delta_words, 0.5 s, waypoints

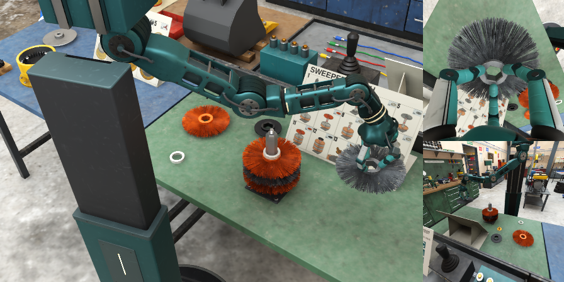R 369 964 962, -1 100 0, -94 0 34, 40, tips 0 -26 150, 25 14 151, -26 15 151. Base. Camera 1217, -5 66 75, 100 7 0

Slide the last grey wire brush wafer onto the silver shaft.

R left 143 up 52 away 113 cw 4 tipright 1 close 16t500526487i465480476m535480477
